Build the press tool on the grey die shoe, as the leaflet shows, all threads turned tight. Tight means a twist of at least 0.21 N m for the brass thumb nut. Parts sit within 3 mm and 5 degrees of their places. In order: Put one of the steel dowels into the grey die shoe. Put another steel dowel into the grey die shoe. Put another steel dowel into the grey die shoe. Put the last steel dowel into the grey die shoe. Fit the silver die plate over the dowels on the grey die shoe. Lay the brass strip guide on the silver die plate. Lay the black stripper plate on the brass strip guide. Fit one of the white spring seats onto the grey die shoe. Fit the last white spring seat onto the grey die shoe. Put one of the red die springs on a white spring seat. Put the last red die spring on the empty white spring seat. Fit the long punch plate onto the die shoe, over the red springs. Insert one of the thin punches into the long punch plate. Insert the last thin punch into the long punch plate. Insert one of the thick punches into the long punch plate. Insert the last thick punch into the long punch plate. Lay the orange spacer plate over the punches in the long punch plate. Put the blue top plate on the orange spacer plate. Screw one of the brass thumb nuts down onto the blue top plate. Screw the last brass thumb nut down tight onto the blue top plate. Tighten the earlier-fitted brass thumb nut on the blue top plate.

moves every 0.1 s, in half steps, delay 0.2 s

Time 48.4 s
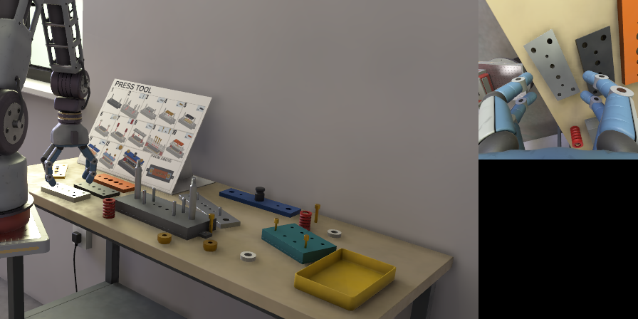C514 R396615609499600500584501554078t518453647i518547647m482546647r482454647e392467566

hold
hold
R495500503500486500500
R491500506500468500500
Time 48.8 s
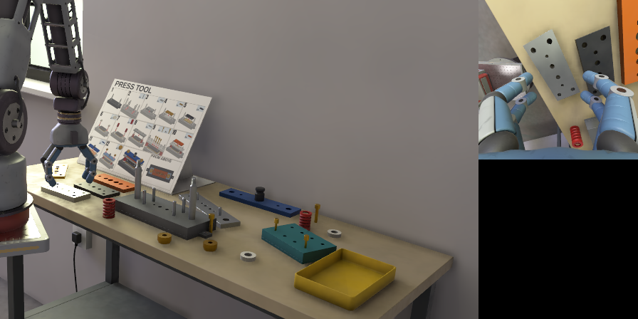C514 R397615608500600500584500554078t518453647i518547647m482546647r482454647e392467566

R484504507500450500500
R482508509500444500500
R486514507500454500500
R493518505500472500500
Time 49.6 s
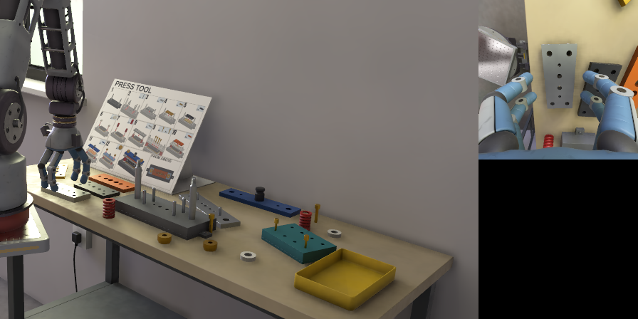C514 R393618611500600500554500584078t518453647i518547647m482546647r482454647e390469570

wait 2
R500510498t500504500i500497500m500497500r500503500
R500520498t500506500i500495500m500495500r500504500
R500528500r500504500
R500526500t500504500i500495500m500496500r500505500
R500520500t500506499i500491499m500490499r500510499
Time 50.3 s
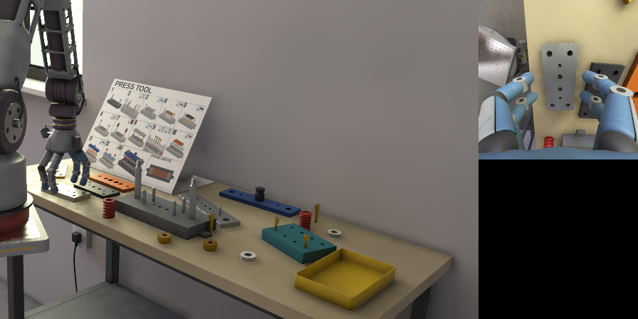C514 R393621610500600500554500584071t518457647i518544647m482543647r482456647e390471573

R500512500t500501500i500499500m500499500r500501500
Ri500500499m500501500r500500499
Ri500502500m500502500r500498500
Rm500502500r500498500
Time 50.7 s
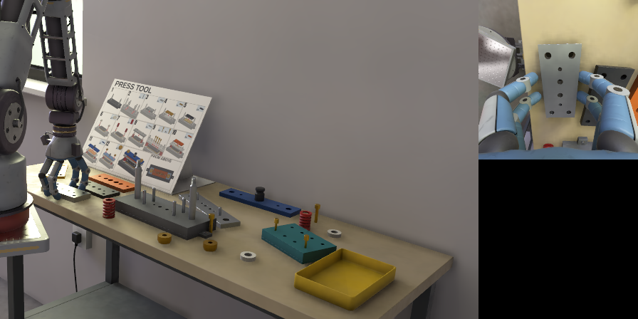C514 R393624610500600500554500584063t518460646i518540646m482539646r482461646e391473575

Rr500498501
R500504500t500502500i500498500m500499500r500501501
Rt500505500i500495500m500495500r500505500
R500506500
Rt500505500i500495500r500505500
Rt500505500i500500501m500495500
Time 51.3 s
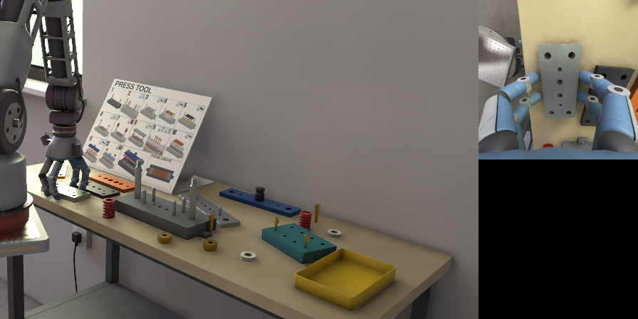C514 R393625610500600500554500584058t518464647i518538646m482538646r482462646e390473575

Rt500505500r500505501
Rt500505500i500501500m500500501
Rt500501500
Rt500499500r500505500
hold
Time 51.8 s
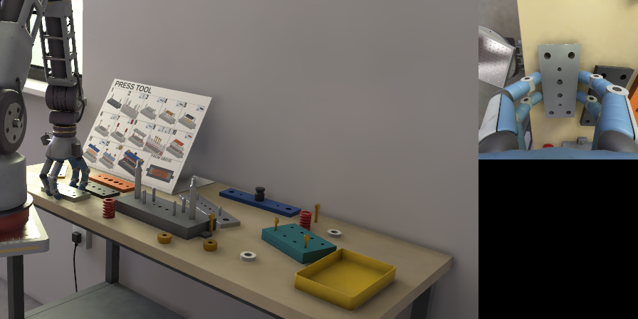C514 R393624610500600500554500584055t518468647i518539647m482537647r482465646e390473575

hold
Rr500505500
hold
R500502500
R500498500r500505500
R500492500t500506499i500492499m500491499r500507499
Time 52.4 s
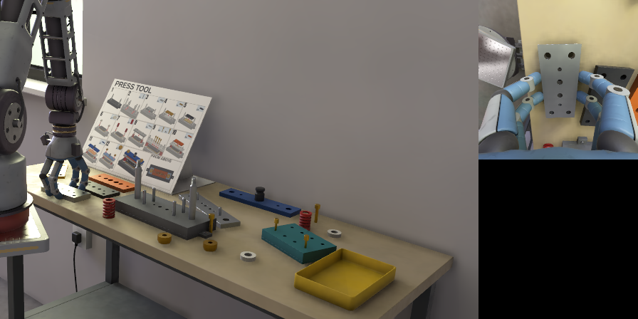C514 R393624610500600500554500584056t518467647i518539646m482538647r482468646e390473575

R502482498t500519495i500473494m500473493r500525493
R507456497t500530489i500458485m500457483r500540483
R513430495500502500500t500532487i500455482m500453480r500545479
R529412487i500464484r500540480
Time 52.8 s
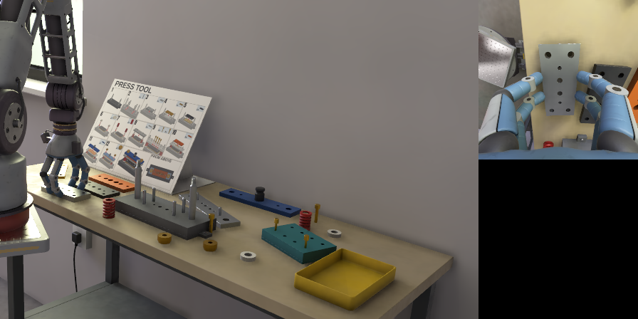C514 R394618610500600500554500584014t518484642i518514641m482518642r482485642e391470572

R547408477500502500500t500517493i500481492m500477490r500523489
R563414470500502500500t500516495i500483494r500522490
R558436473t500488508i500514511m500512509r500487510
R533470486498502500500t500491506i500511509m500509507r500490508
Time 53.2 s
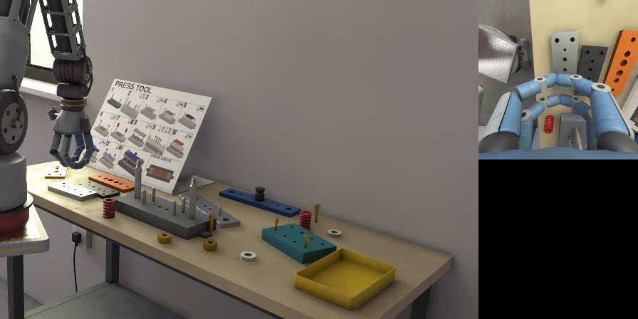C514 R403602606499600501555500583000t518494641i518503638m482506640r482496639e393460552

Rt500496504i500508507m500505505r500494506
Rt500467503i500500502m500500502r500501502
R500500500500500500500t500461499m500496500r500505500
Rt500469498i500496500m500496500r500506499
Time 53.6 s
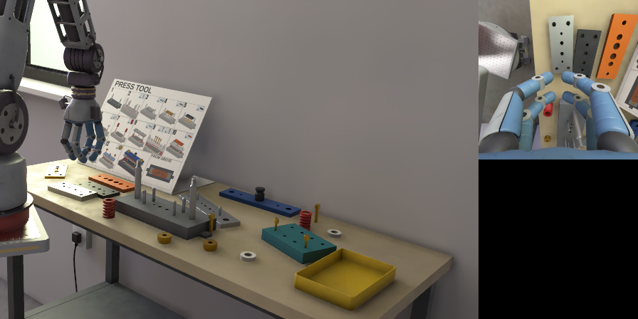C514 R407598604499600500556500583015t518481648i518512646m482513646r482489647e394459548

Rt500491497i500496500m500495500r500505500
Rt500505499i500496500m500496500r500504500
R500498500t500518500i500506501m500506501r500493501
R500490500500496500500t500514500i500525500m500524500r500473500
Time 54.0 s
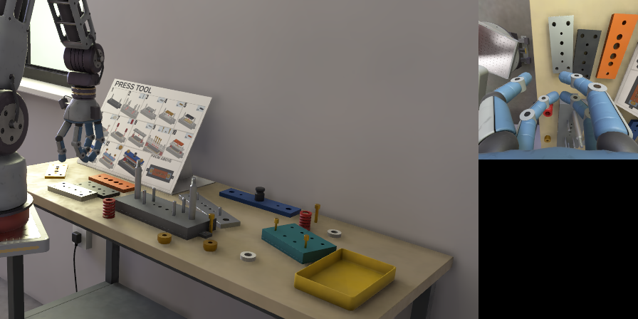C514 R407598604499600500556500583037t518455646i518507646m482509647r482494647e394459548

R498482502500492500500t500506500i500529500m500527500r500470500
R495488505500482500500t500495500i500526499m500525499r500472499
R490504508500468500500t500490500i500518499m500518499r500481499
R487522514500450500500t500489500i500514500m500514500r500485500
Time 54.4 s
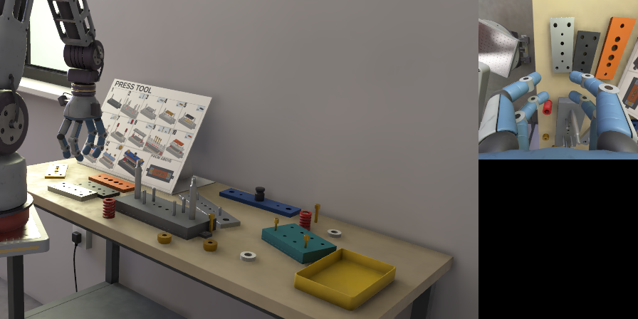C514 R406596605499600500548500588057t518462646i518536647m482535647r482465647e393458546

R482530517500436500500t500489500i500513500m500513500r500487500
R482536517500428500500t500489500i500512500m500512500r500488500
R482538517502424498500t500489500i500512500m500512500r500488500
R484538517502424500500t500489500i500512500m500512500r500488500
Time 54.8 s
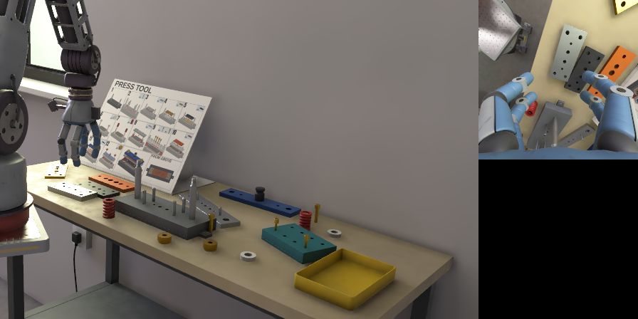C514 R403602608499600499502501600086t518449647i518551647m482551647r482449647e393461553

R484538517500424500500t500489500i500512500m500512500r500488500
R484540517500424500500t500489500i500512500m500512500r500488500
R483540515500424500500t500490501i500512500m500512500r500489500
R487538512500426500500t500489500i500511499m500511499r500489499
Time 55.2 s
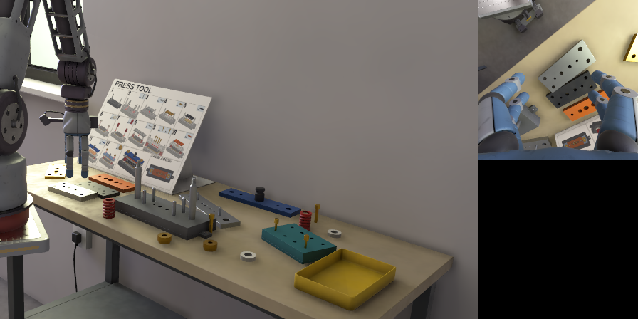C514 R400609611499600500455500589111t518436647i518564647m482564647r482436647e393465562

R487536512502430498500t500489497i500511497m500511497r500489497
R492532509502448500500t500487495i500510495m500510495r500489495
R495528503500468500500t500490494i500510495m500510495r500490495
R500518502500486500500
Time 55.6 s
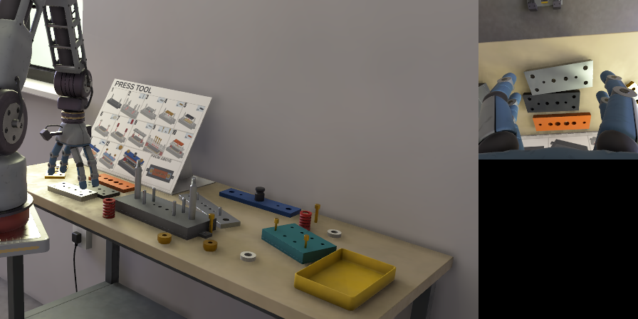C514 R397617614499600500419500558126t518422645i518577644m482577645r482422645e392469570

hold
Rm500501499r500499499
R500500498500500500500
hold
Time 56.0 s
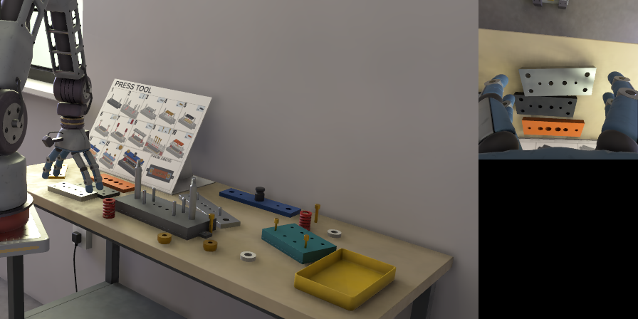C514 R397620614499600500415500553126t519416640i518584641m482584641r482416641e393471572

R500500500
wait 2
R500510500t500502501i500497501m500499501r500502501
R502520500t500505503i500494503m500495503r500506503
R502526500t500505503m500494503
R502526500t500504503
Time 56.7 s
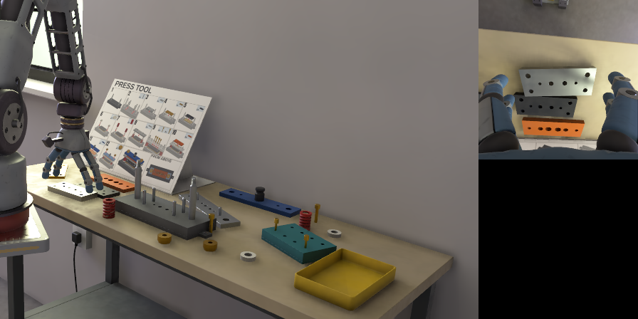C514 R397621614499600500415500553126t519417641i518583642m482583641r482417641e393472574

R500520502t500501500i500497501m500495502r500503501
R500512500t500509503i500485505m500484506r500515505
Rt500501500i500500501m500500501r500500501
R500502500t500506503i500493503m500493503r500508504
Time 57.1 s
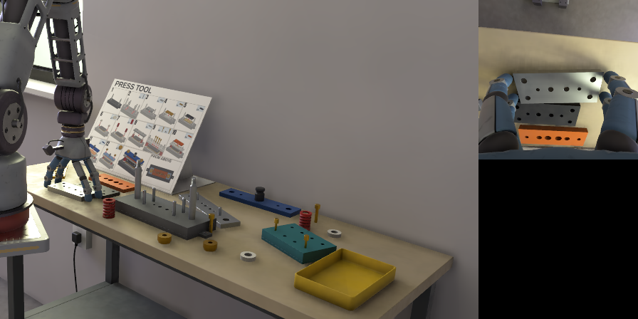C514 R397626614499600500415500553126t519422644i518576645m482575645r482423644e393475577

Rt500512505i500482506m500482506r500518506
Rt500511504i500483505m500484505r500517505
Ri500486505r500515505
R500504500t500515504i500476505m500476505r500525506
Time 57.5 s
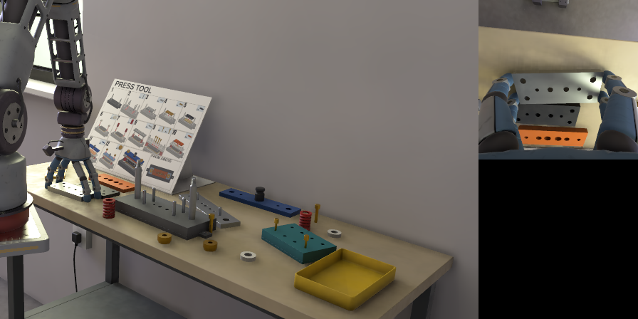C514 R397625614500600500415500553126t519426646i518572647m482572647r482426646e393474577

R500502500t500517505i500474506m500474506r500527506
hold
Rr500527506
R500504500
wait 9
R500502500
R500498498
R500490498
R500480498
R505454497
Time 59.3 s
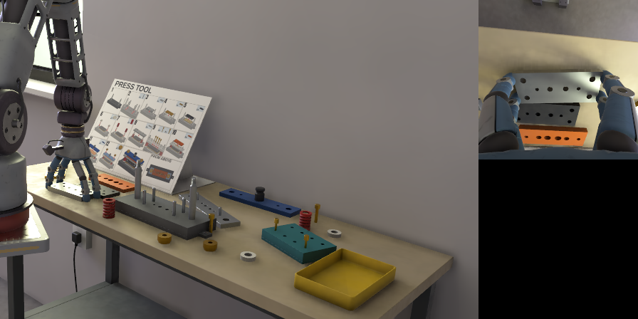C514 R397625614500600500415500553126t518428647i518571647m482571647r482428647e393474576

R513428495500502500500
R529406486
R544402476500504500500
R559408469
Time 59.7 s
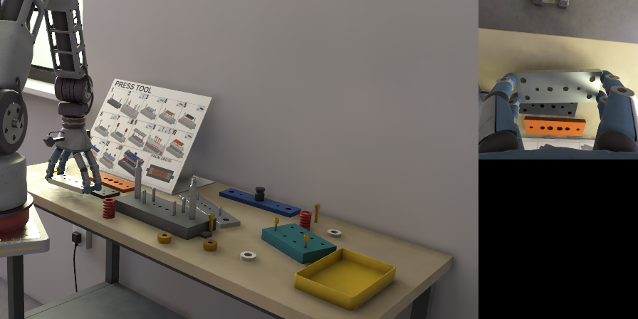C514 R399615613499600500415500553126t518428647i518571647m482571647r482428647e393466565

R568418465
R578428459500502500500
R582436455500504500500
R587446454498504498500
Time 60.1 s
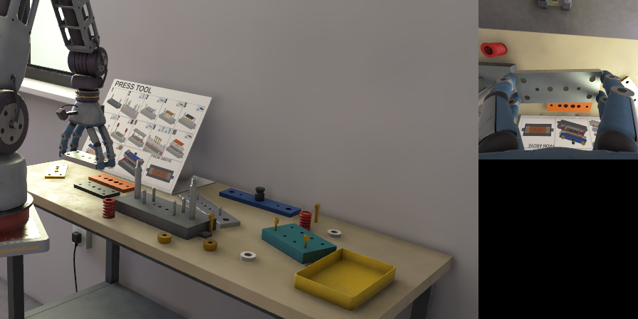C514 R412596606499600500416499555126t518428647i518571647m482571647r482428647e396458547

R589452455498504498500
R593462451
R596472450498504500500
R598486450498504498500
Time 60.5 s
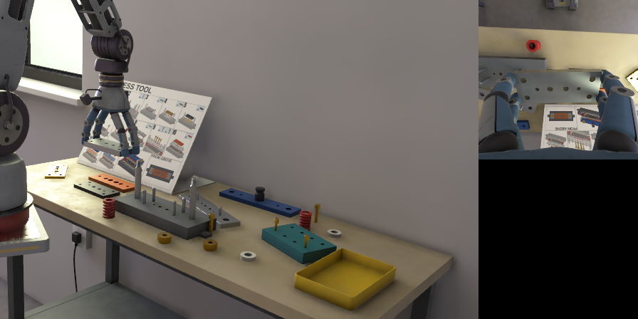C514 R430586596499600500418499557126t518428647i518571647m482571647r482428647e399456536

R599500453
R593522453498502498500
R586546458498504500500
R568570467
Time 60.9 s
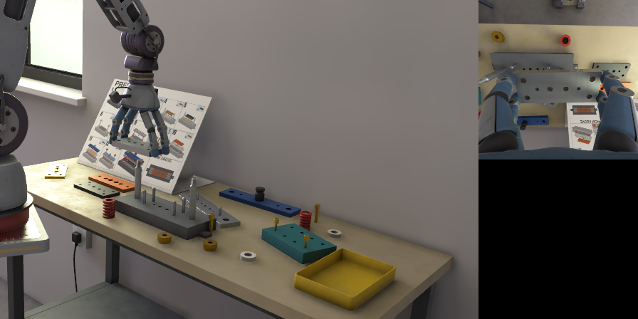C514 R451585586499600500419499559126t518428647i518571647m482571647r482428647e406456534

R547584477500504498500
R523578488
R509560496
R502530500
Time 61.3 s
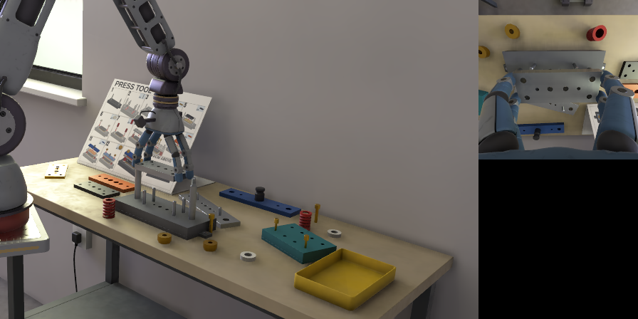C514 R463600579499600500421499561126t518428647i518571647m482571647r482428647e420462542

R500508500
hold
hold
hold
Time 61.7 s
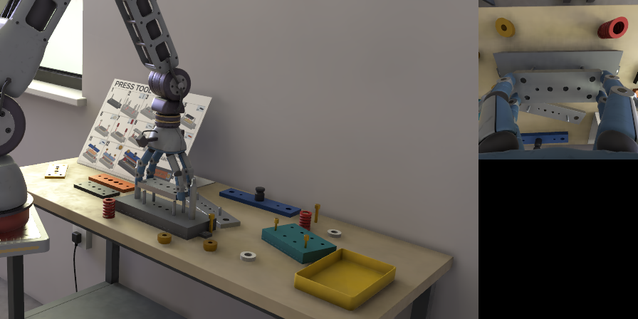C514 R464606579500600500421499561126t518428647i518571647m482571647r482428647e423464544

R500498502498500502500
R501500504496500501500
R501502504
R500502502498500502500t500515504m500474505r500527506
R500504500
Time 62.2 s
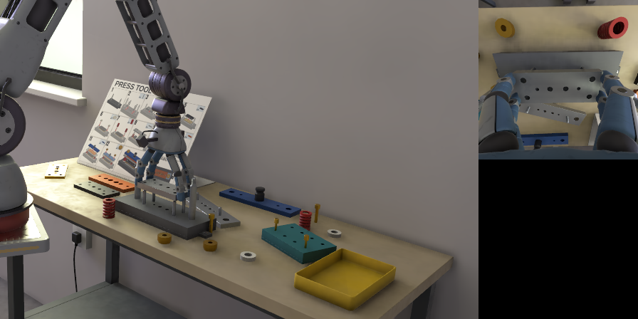C514 R464607580499600498421500561126t518428647i518571647m482571647r482428647e424465546

R500504500
R500506500
R500510500
R500524500
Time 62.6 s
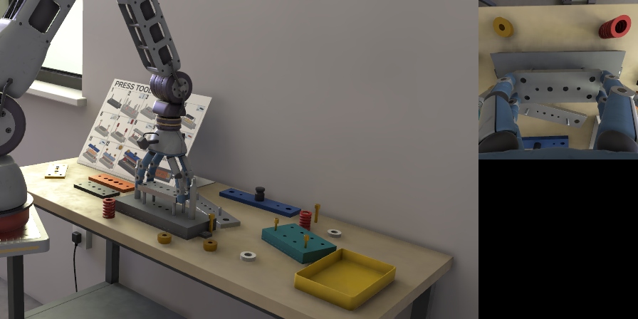C514 R464609580498600498421500561126t518428647i518571647m482571647r482428647e425466547

R500534500
R500532500
R500522500
hold
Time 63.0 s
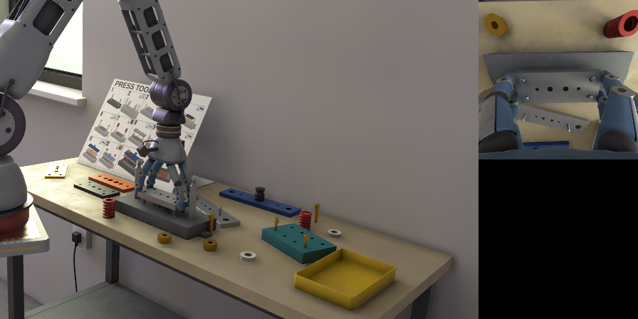C514 R464615580498600498421500561126t518428647i518571647m482571647r482428647e430470550

R500500500
hold
hold
hold
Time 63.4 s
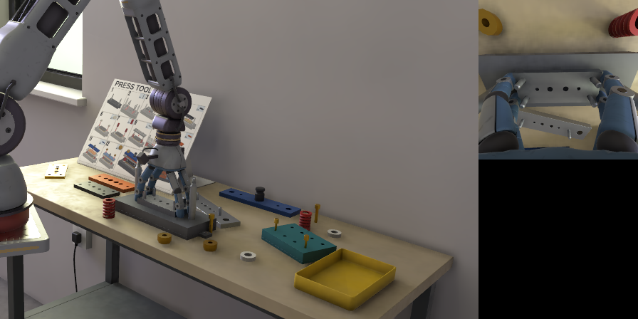C514 R464617580498600498421500561126t518428647i518571647m482571647r482428647e431470551

R500500500t500511503i500481505m500481505r500521505
Rt500504501i500494502m500494502r500507502
Rt500499500i500501500m500501500r500499500
hold
Rt500499500r500499500
R500496500i500501500m500501500
R500472500t500498499i500502499m500502499r500498499
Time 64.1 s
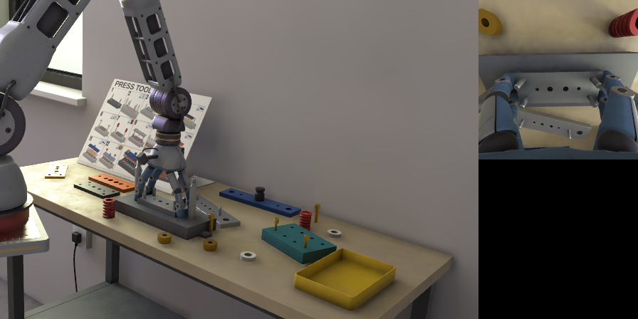C514 R464617580498600498421500561126t518425646i518574647m482573647r482425646e431470551

R500446500t500494496i500507496m500507496r500494496
R498424500t500491494i500509494m500510494r500491494
R498416500m500508495r500493495
R496410499500502500500t500496498i500505497m500505497
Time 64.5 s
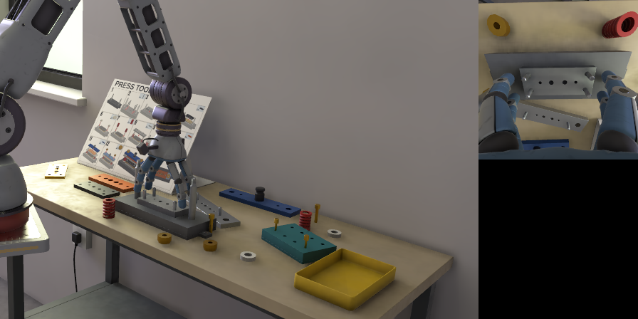C514 R464608580498600498421500561126t518420643i518579644m482579644r482421643e424465546

R493416505500504500500
R471430525500508500500r500499500
R448450547500512500500
R429472561500516502500
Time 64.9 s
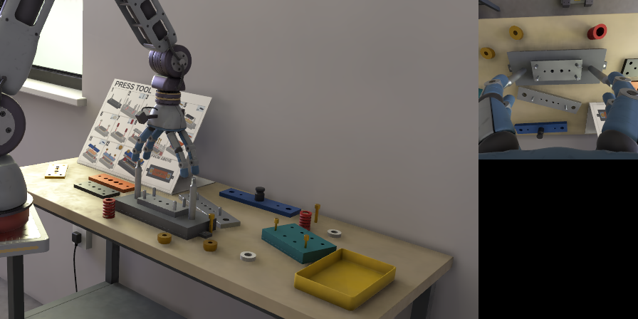C514 R459589583499600498423500564126t518416641i518584641m482583641r482416640e413459537

R421488570500516502500
R416500573500516500500
R416506573502516500500
R416512573502516500500
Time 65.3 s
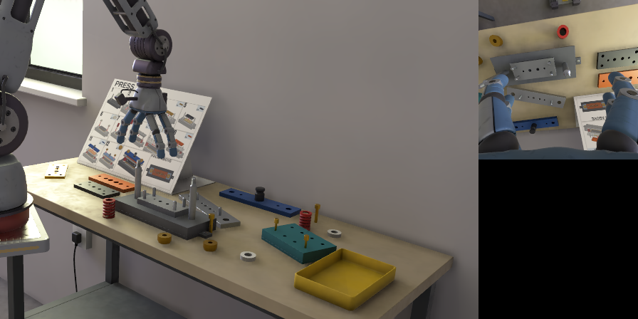C514 R445586596499600498430501572126t518416641i518584641m482584641r482416640e405458540

R416514575502516502500
R416518575502518502500
R416522573502518502500
R416524573502516500500
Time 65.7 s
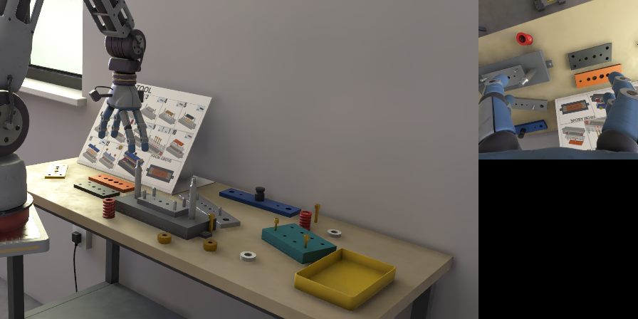C514 R427589611499600498440501580126t518416641i518584641m482584641r482416641e401460549

R418524571502516500500
R418526571502516500500
R418528571502516500500
R418532571500516502500
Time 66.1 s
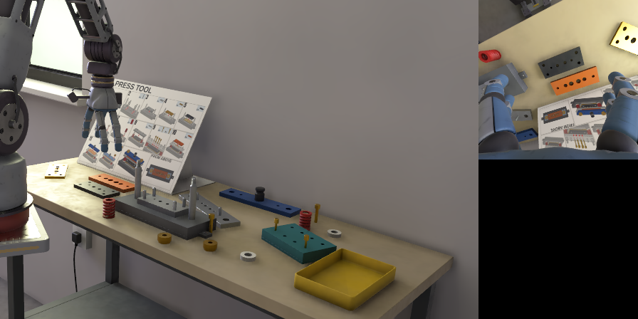C514 R410594626500600498450501587126t518416641i518584641m482584641r482416641e396464561

R420532572500516502500
R420536572502516500500
R419536569502516500500
R421542568502518500500
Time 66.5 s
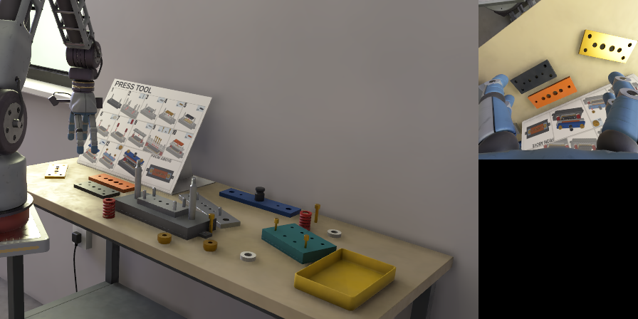C514 R390602643500600498462502593126t518416641i518584641m482584641r482416641e389472574

R423546566502518500500
R430552561502516500500
R440554553502514500500
R460550535502510502500
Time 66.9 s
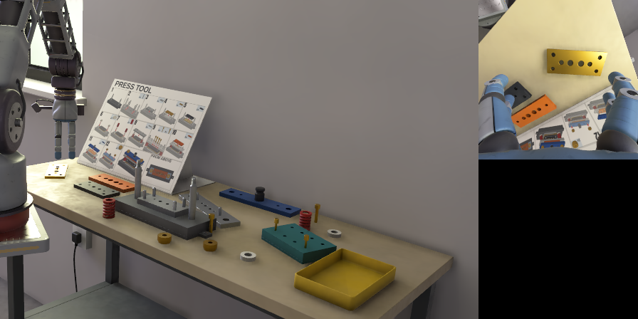C514 R376611655500600498473501596126t518416641i518584641m482584641r482416641e381482587

R482540517
R495522505500502500500
hold
hold
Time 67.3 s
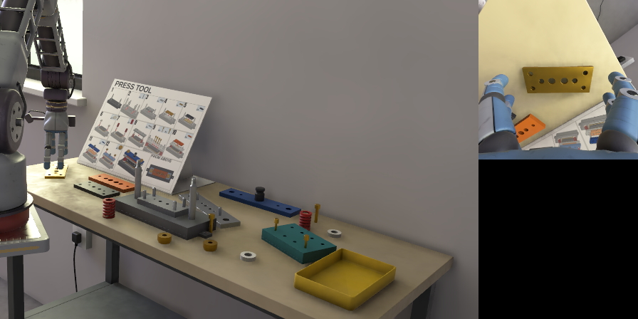C514 R371620660500600498478501597126t518416641i518584641m482584641r482416641e378489593

R502500498
hold
hold
hold
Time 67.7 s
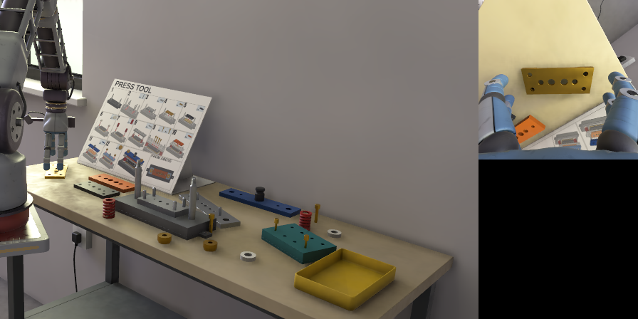C514 R371620660500600499478501597126t518416641i518584641m482584641r482416641e378489593

R502510500t500505503i500496502m500497502r500503502
R504520499t500506503i500495503m500495503r500505503
R504528499t500505503i500495503r500505503
R500526498t500500499i500500501m500499501r500501501
R500522500t500506502i500491504m500490504r500510504
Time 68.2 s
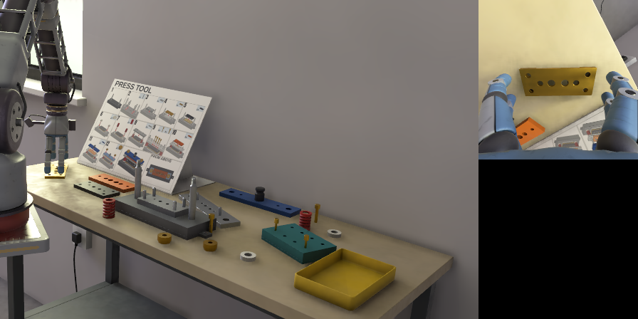C514 R372623660500600499478501597126t518421644i518580643m482580643r482420643e378491594

R500514500t500499500i500499501m500499501r500501501
Rt500500501i500494502m500496502r500504502
Ri500501500m500502500r500498500
R500502500m500502499r500498499
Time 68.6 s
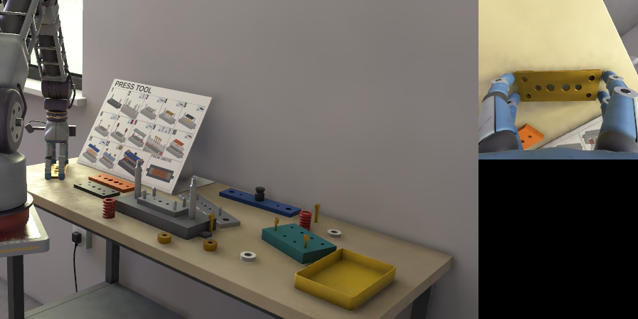C514 R372626660500600499478501597126t518422645i518578645m482577645r482422645e378493596

Ri500502499
Rt500504502i500498501m500498501r500502501
R500500500t500507502i500495502m500495502r500505502
R500498500t500507502
R500500500
R500502500t500499500i500496501m500496501r500504501
Rt500497499m500495501r500506501
